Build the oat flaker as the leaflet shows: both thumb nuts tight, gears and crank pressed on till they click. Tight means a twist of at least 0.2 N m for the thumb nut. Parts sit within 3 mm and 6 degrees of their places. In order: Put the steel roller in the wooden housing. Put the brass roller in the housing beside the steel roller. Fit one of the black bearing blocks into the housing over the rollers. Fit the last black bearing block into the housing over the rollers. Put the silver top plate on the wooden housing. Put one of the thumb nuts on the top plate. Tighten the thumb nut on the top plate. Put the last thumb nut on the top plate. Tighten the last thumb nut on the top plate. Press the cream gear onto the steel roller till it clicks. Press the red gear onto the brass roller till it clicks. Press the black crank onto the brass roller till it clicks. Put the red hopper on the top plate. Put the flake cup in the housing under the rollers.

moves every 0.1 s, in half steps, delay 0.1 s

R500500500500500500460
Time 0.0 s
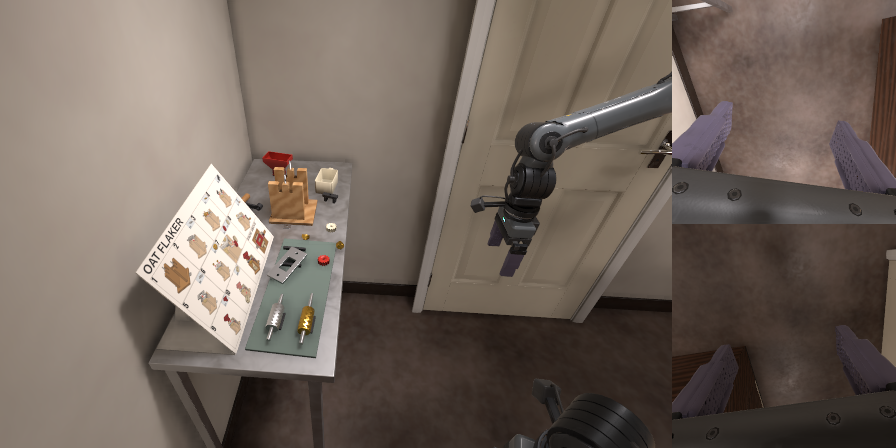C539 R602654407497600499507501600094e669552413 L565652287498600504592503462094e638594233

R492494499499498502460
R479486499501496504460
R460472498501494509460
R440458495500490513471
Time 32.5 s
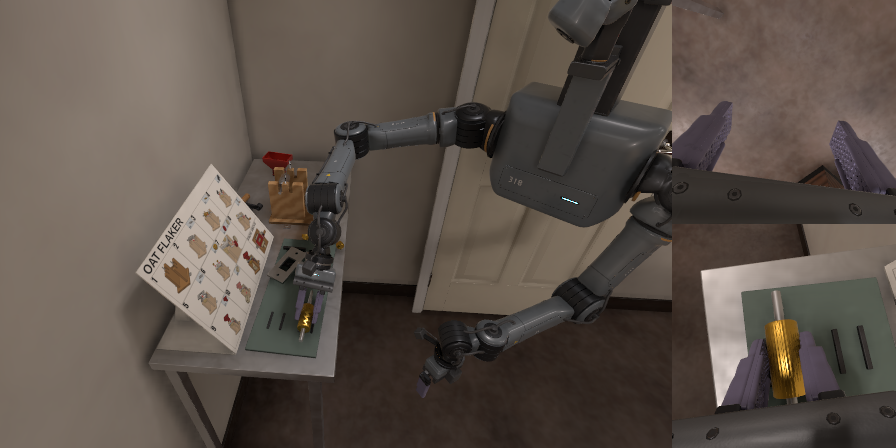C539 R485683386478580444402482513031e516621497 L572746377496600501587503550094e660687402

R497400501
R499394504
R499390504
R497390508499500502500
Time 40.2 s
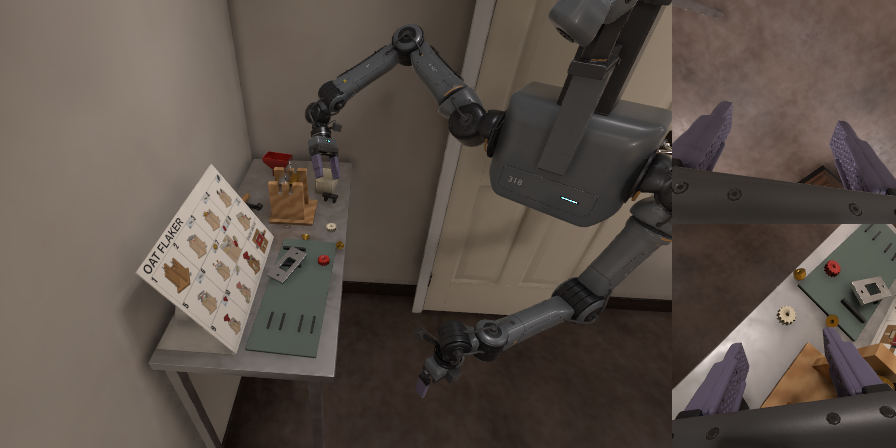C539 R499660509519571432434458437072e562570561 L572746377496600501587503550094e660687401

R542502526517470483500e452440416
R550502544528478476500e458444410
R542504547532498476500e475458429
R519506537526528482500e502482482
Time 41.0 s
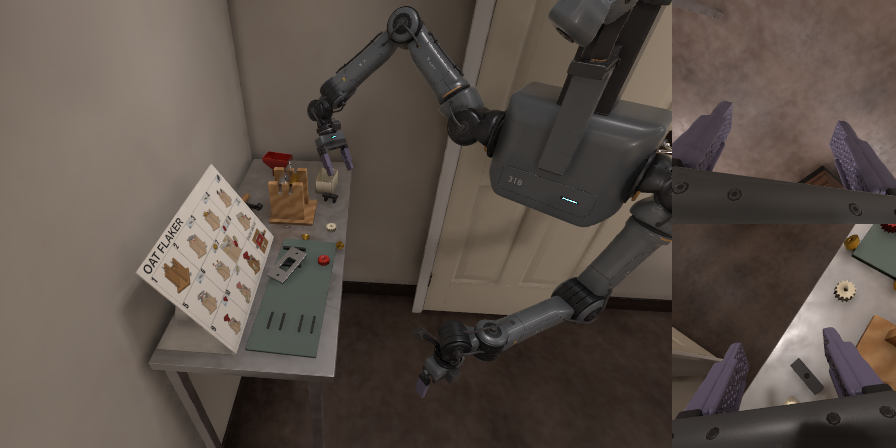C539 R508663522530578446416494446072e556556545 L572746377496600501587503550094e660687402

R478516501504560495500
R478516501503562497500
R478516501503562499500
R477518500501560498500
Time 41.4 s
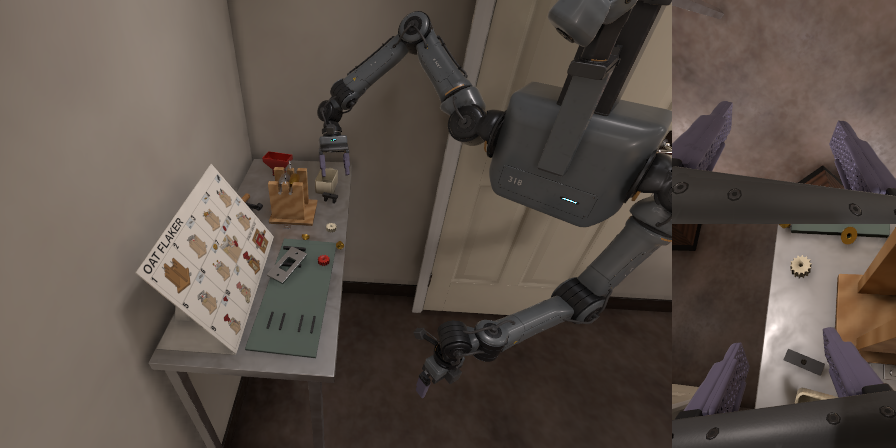C539 R504666522505580440401499490072e566561557 L572746377496600501587503550094e660687402

R477520498501556498500
R481522499501550498500
R487524500500538500500
R492524499500522500500
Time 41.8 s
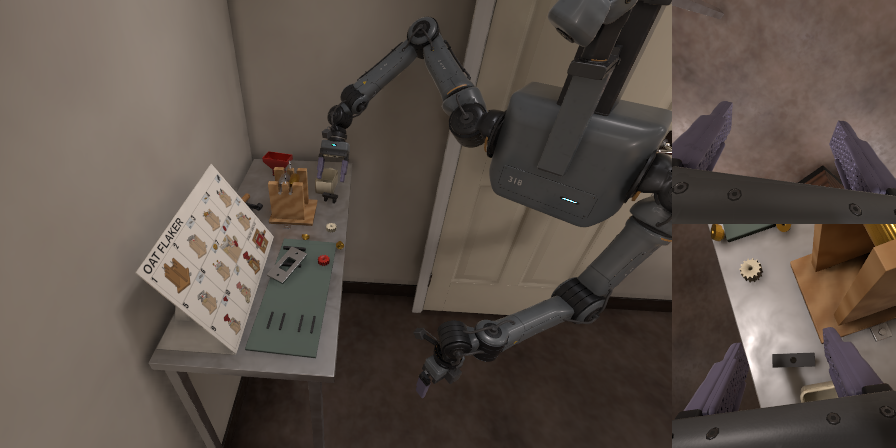C539 R499671522482580442404500530072e575566564 L572746377496600501587503550094e660687402

R496522501500510500500
R498516499500504500500
R498508499
R500504500
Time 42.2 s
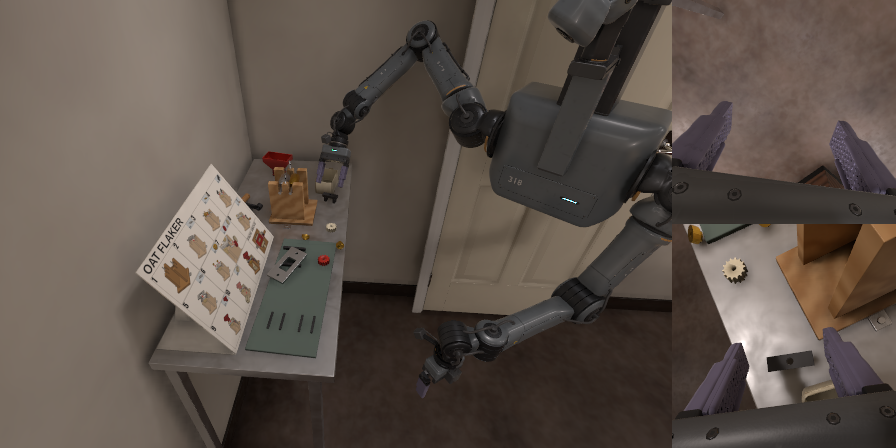C539 R498675521478580444407500537072e575569566 L572746377496600501587503550094e660687402

hold
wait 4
R502502501
hold
hold
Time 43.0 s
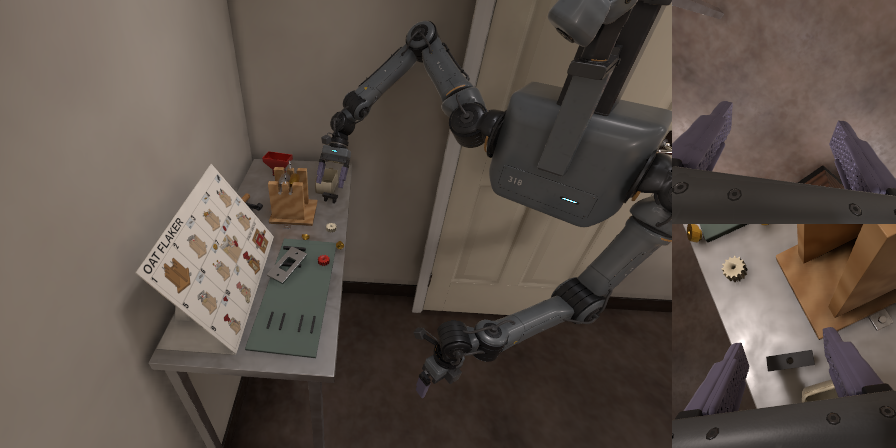C539 R498676522478580444407500537072e574569566 L572746377496600501587503550094e660687401

hold
R500510500
R498522499
R498534499500502500500
R498540499
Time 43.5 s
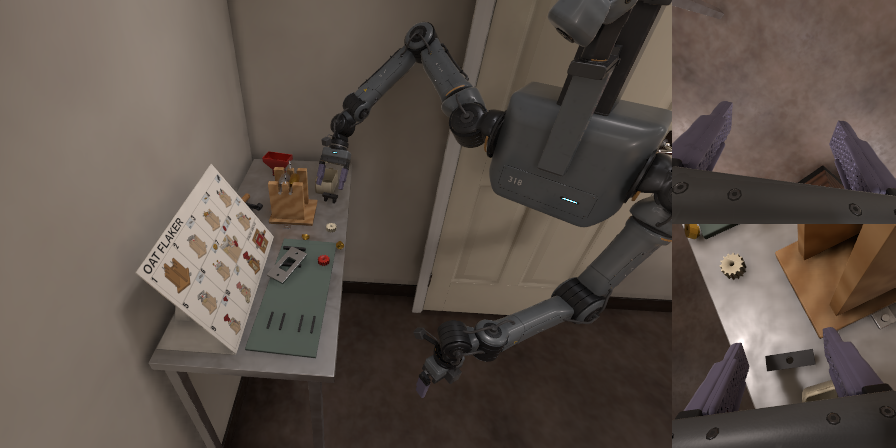C539 R498678522478580444407500537072e573570566 L572746377496600501587503550094e660687402

R500538500e485524505
R499528502502500501500e490518505
R499514502
hold
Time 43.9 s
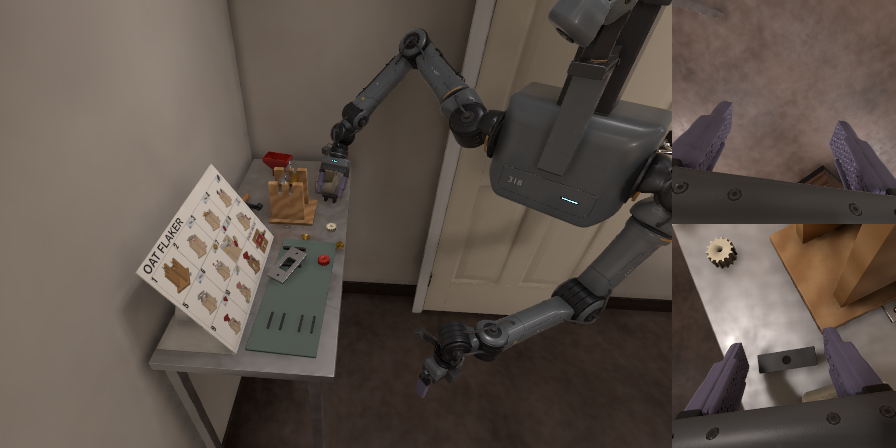C539 R498686522477580444407500537072e570575567 L572746377496600501587503550094e660687402

R500500500
R500500500500500500470
hold
hold
hold
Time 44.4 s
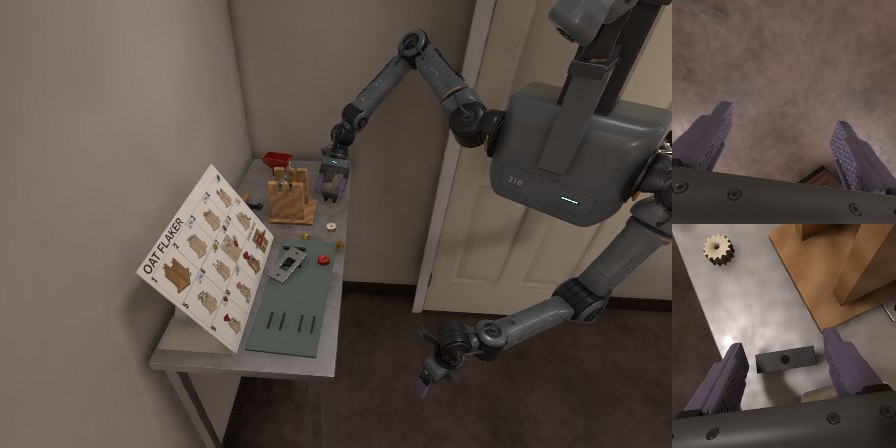C539 R498686522477580445407500537071e570575567 L572746377496600501587503550094e660687401

hold
hold
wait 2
R500484500
R499466497
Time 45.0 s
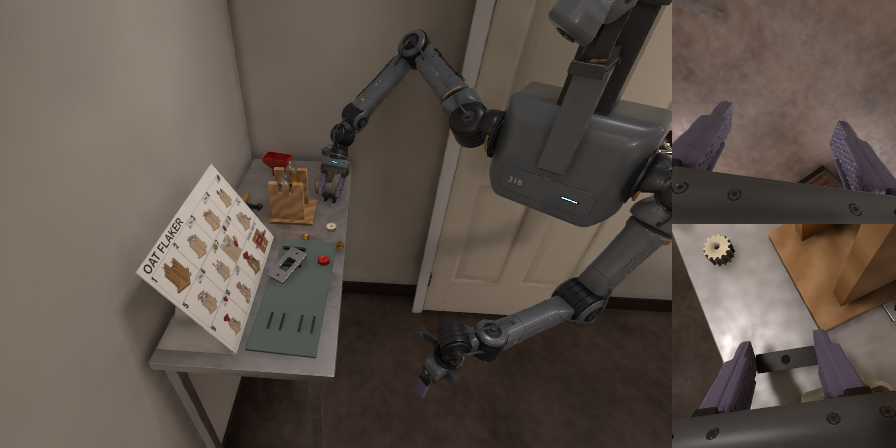C539 R498686522477580445407500537055e570575567 L572746377496600501587503550094e660687401

R495442496
R490422492500498500500
R485406488500496500500
R482396485498494499500
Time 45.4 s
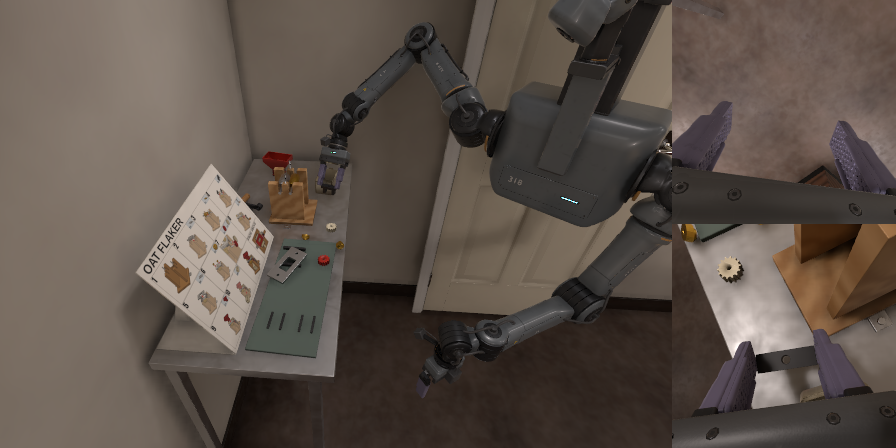C539 R497674521477580445407499537055e574569566 L572746377496600501587503550094e660687401

R482394485498494499500
R480396484500494500500e523470485
R477396481500494500500
R474396478500494500500
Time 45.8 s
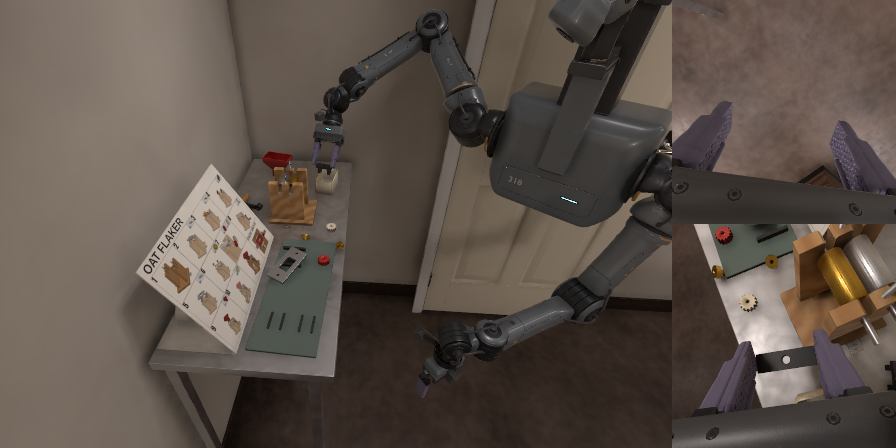C539 R493651517480580444406500533055e580560562 L572746377496600501587503550094e660687401

R467400473500492500500
R459408466498490499500
R446426455498486499500
R433446444500484500500
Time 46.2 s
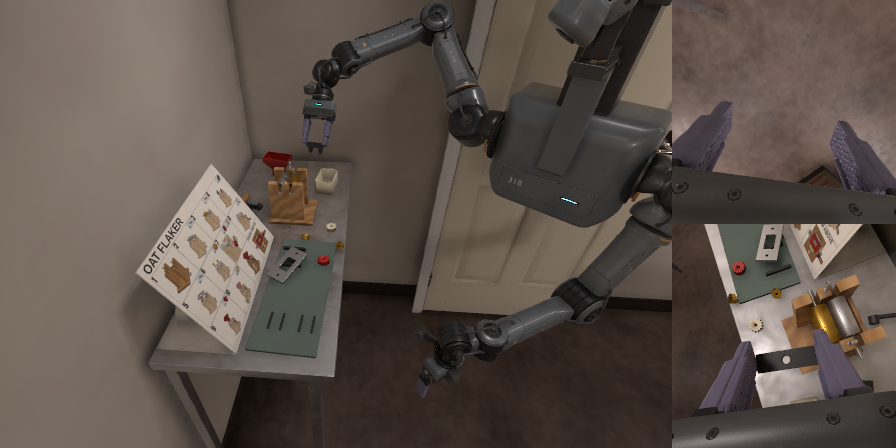C539 R486629511484580443404500527055e578555557 L572746377496600501587503550094e660687402

R425478437500482500500
R423508436499480502500
R437546450499484502500
R457574465500490500500
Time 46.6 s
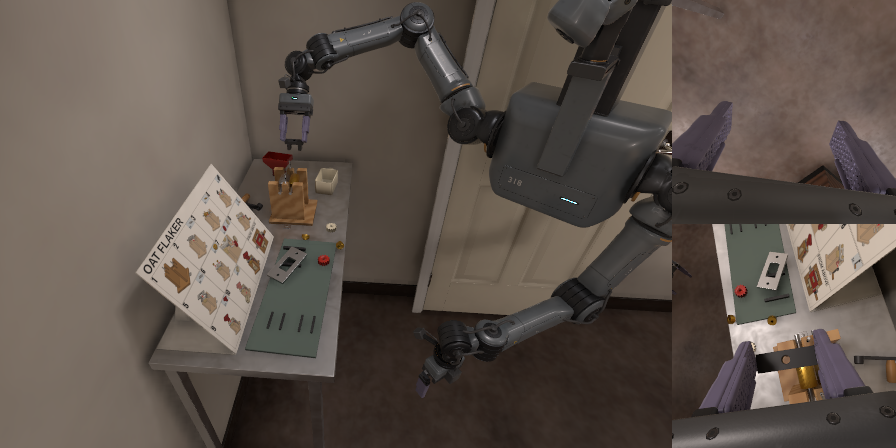C539 R470623498492580441401500513055e559555548 L572746377496600501587503550094e660687402

R477578481
R489568494499498502500
R498550499
R500532500
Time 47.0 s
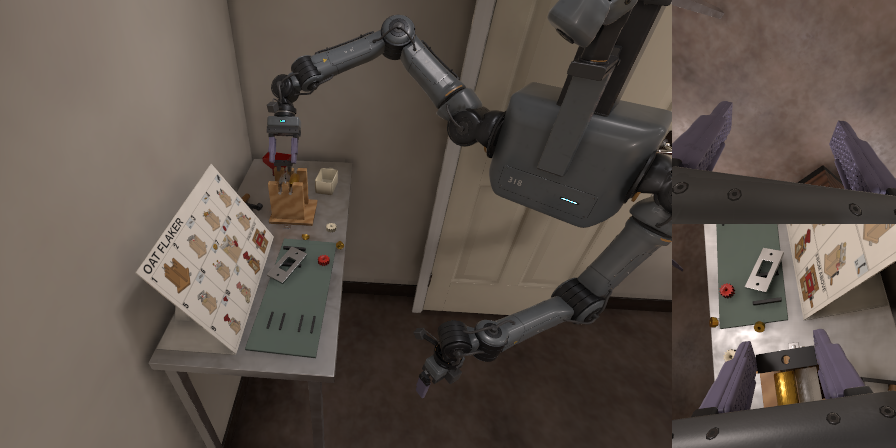C539 R464639493495580440400500508055e548562545 L572746377496600501587503550094e660687402

R500518500
R500512500
hold
hold
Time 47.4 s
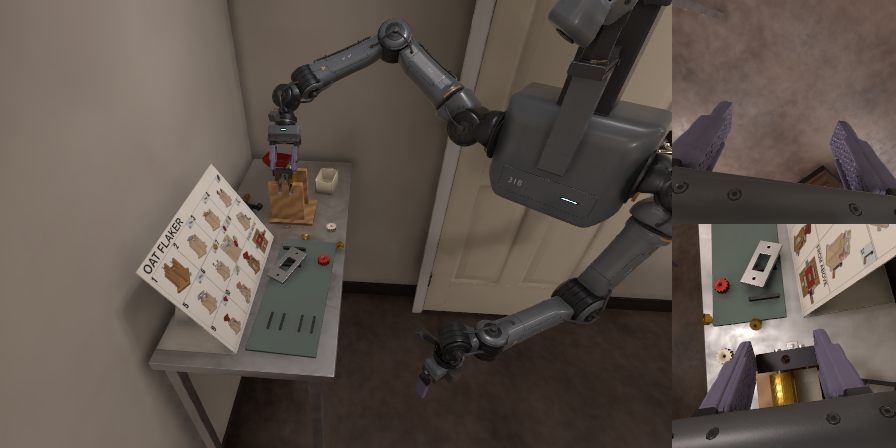C539 R464644493495580440400500508055e547564545 L572746377496600501587503550094e660687402

hold
R501512503
R501524503
R500530500
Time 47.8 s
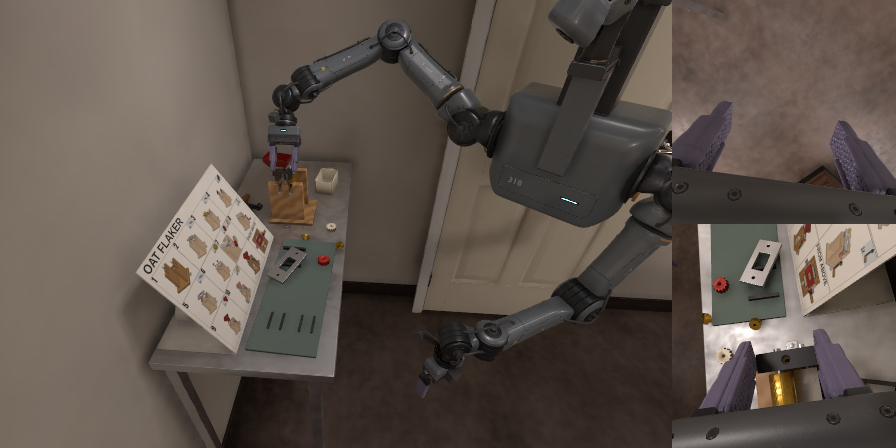C539 R464645493495580440400500508055e547565545 L572746377496600501587503550094e660687402

R500528500
R500528500
R500526500
R500516500
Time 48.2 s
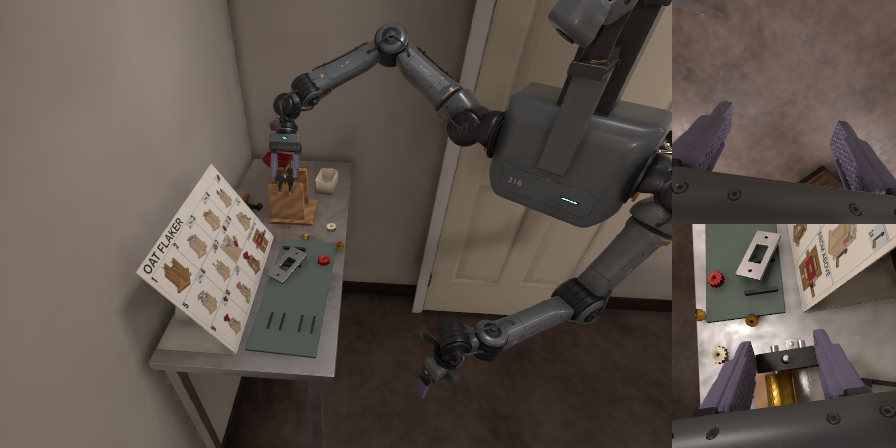C539 R464652493495580440400500508055e545568546 L572746377496600501587503550094e660687402

hold
hold
R500500500500500500513
hold
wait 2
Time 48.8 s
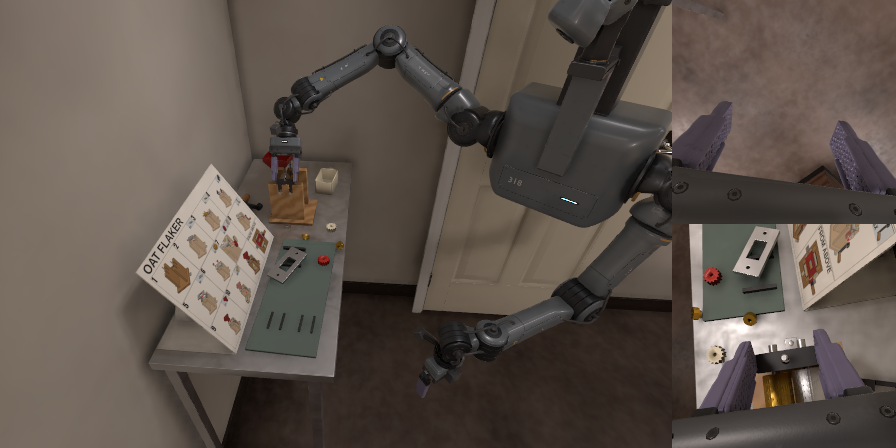C539 R464654493495580440400500508055e545569546 L572746377496600501587503550094e660687402

hold
hold
R501498503
R501490509
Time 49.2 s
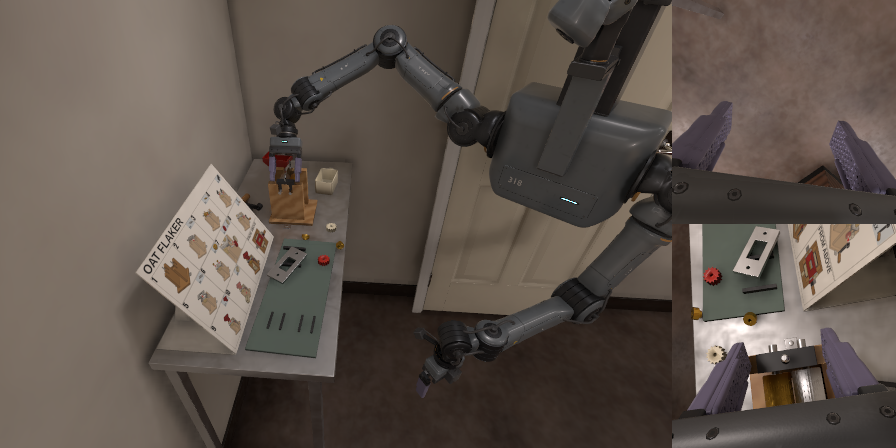C539 R464654493495580440400500508068e545569546 L572746377496600501587503550094e660687402

R501478520502502501466
R505468538505504498500
R512464555510508497500
R519470575517514495500
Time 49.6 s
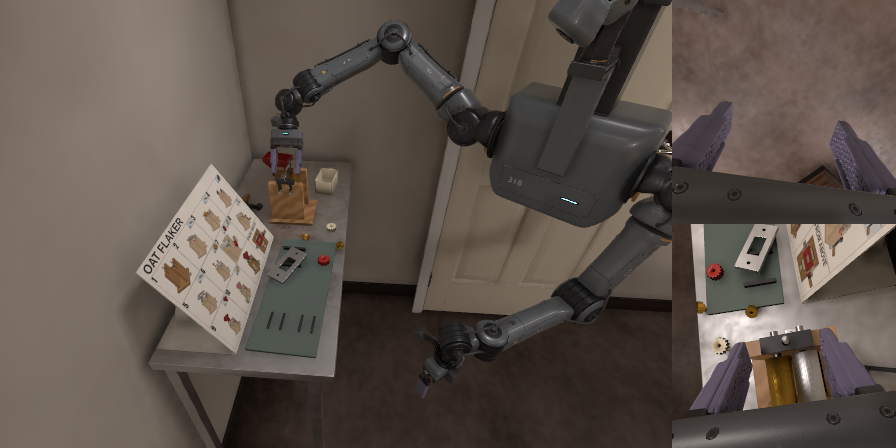C539 R465648500494582443401501510058e547566546 L572746377496600501587503550094e660687402

R525478590524520494500
R526490599527522491500
R523500602529524491500
R509522597526522492500
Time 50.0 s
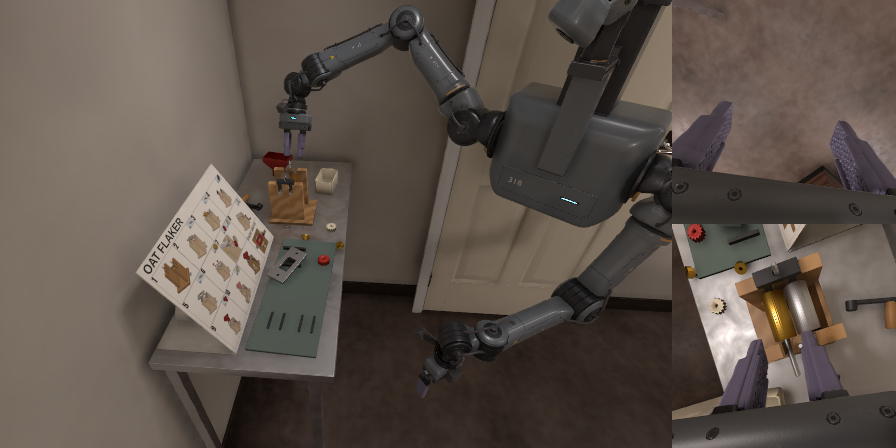C539 R470645520491591459403502526034e555556544 L572746377496600501587503550094e660687402

R496546588524520494500
R482568572522516493500
R471576557517512495500
R467582545511510498500
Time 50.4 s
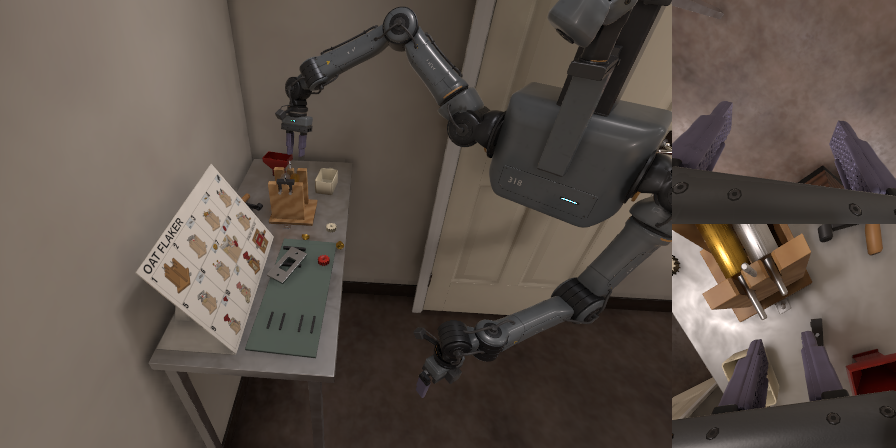C539 R468656538492597476408502539034e551556541 L572746377496600501587503550094e660687402

R469580538511510498500
R475568529509506499500
R481554518504504499500
R488540509
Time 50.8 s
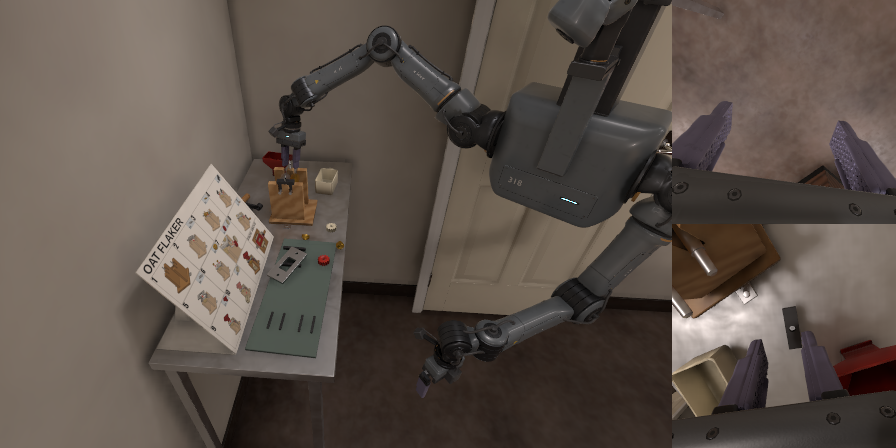C539 R462671546492598483411500545034e541567540 L572746377496600501587503550094e660687402

R493526502502502501500
R496516499
R499510497
R501506498
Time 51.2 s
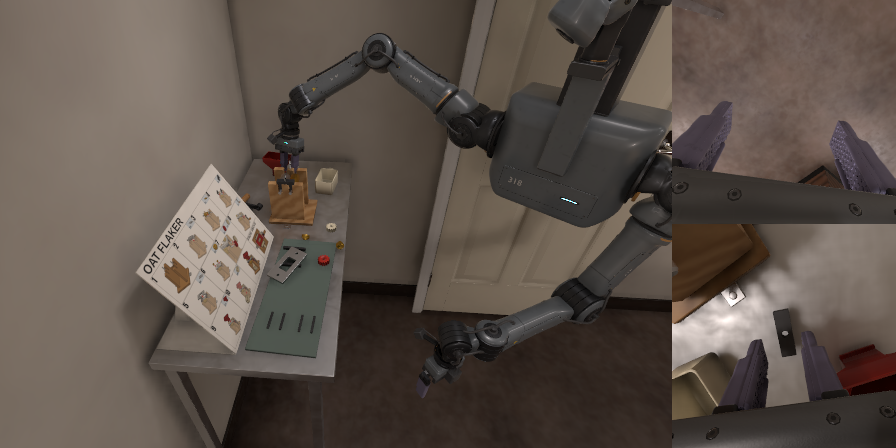C539 R461677546492598484411500546034e538572540 L572746377496600501587503550094e660687402

R500502500
hold
hold
R499510497
R497522497501498498500
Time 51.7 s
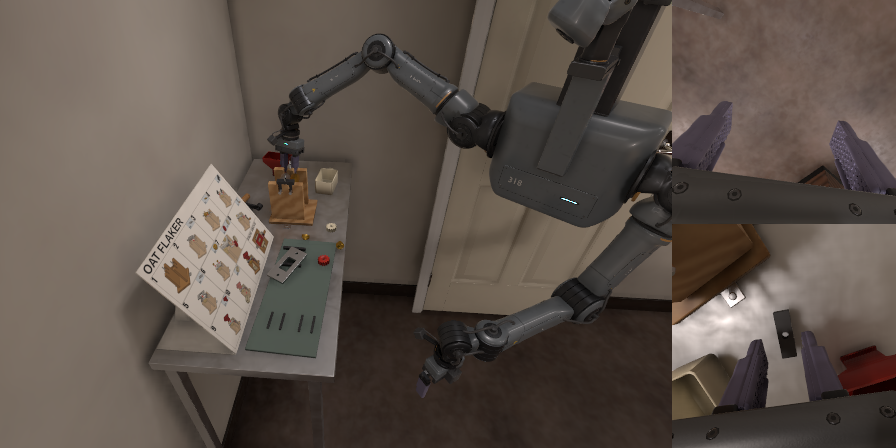C539 R461677546492598484411500546034e537572540 L572746377496600501587503550094e660687402

R496534494
R495542492
R496538494
R497526497
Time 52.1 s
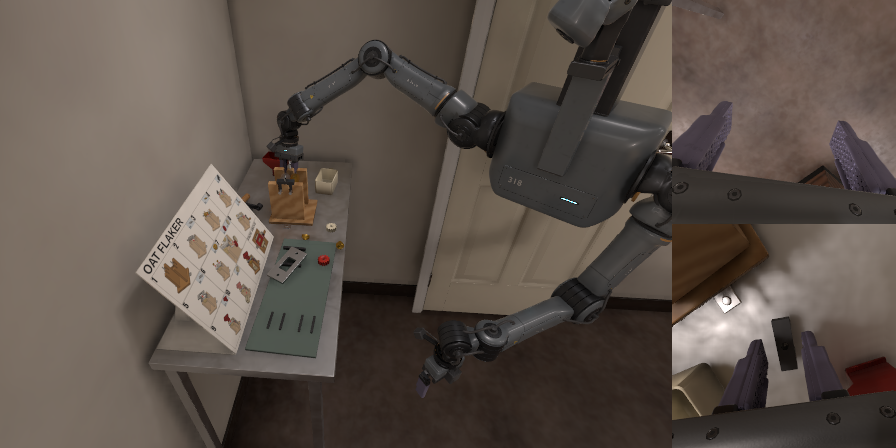C539 R460684545493599485411500545034e534577539 L572746377496600501587503550094e660687402

R499512497
hold
R500500500
R500500500500500500473
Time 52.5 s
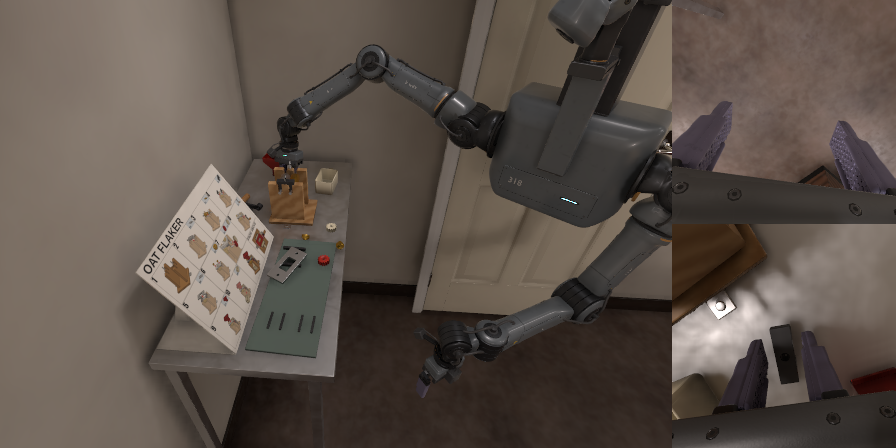C539 R460688544493599485411500545034e533579539 L572746377496600501587503550094e660687402

hold
hold
hold
hold
hold
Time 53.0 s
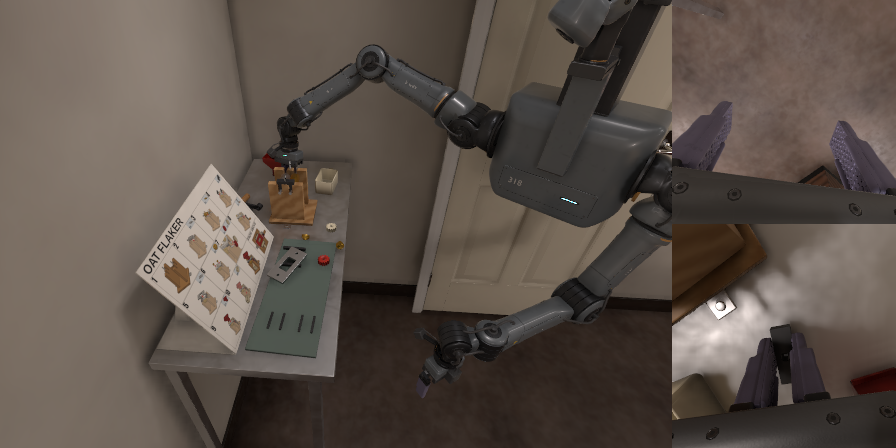C539 R460688544493599485411500545017e533579539 L572746377496600501587503550094e660687402

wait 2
R500486500500502500500
R501468498500506500500
R501444492500516500500e523466508
R501424485500530500500e530454506
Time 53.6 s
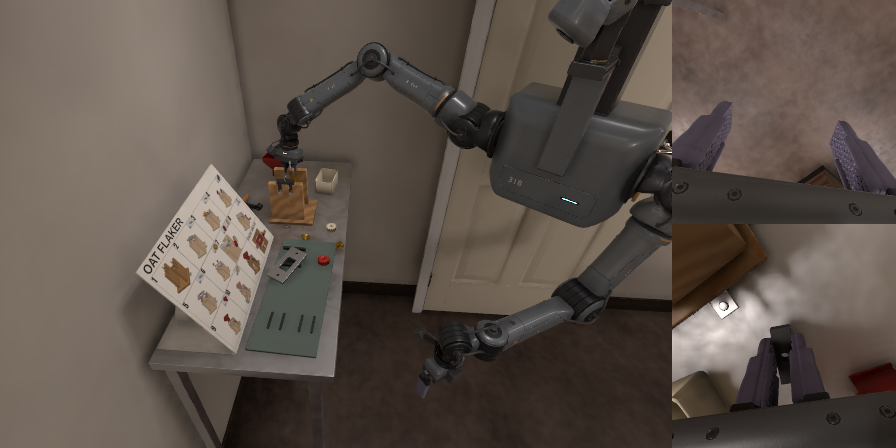C539 R460685544492599485412500547017e535577539 L572746377496600501587503550094e660687402

R501412479500546500500
R504408476501558498500
R505406474500560500500
R504406472500560500500
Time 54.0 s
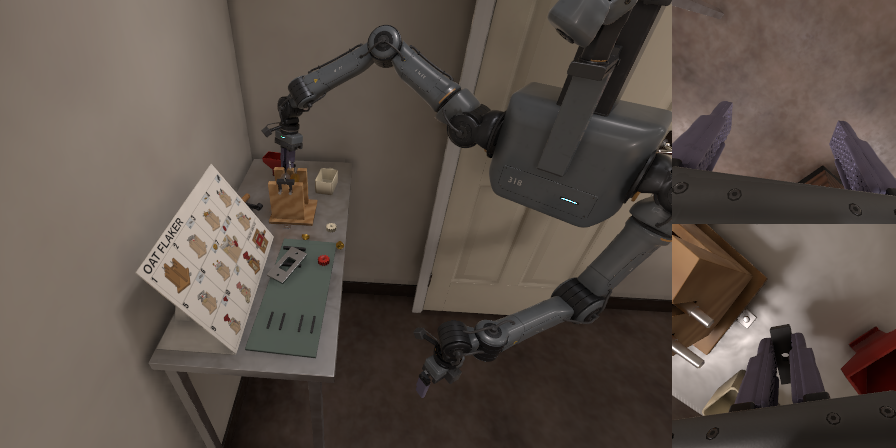C539 R460666540488599488432500573017e542566540 L572746377496600501587503550094e660687402

R505410468500562500500
R507416464500562500500
R509432452499560497500
R510452442499556497500
